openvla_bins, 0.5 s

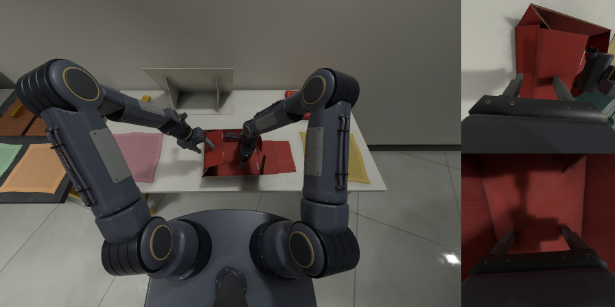R 45 12 871, -20 50 84, -4 -86 50, 100. L -113 -22 798, 48 42 77, 88 -28 -40, 63. Base. Head 0 60. Camera 776, 0 -50 -87

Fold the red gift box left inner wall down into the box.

128 128 128 128 128 128 231 131 130 132 127 94 148 126 128 128 128 128 128
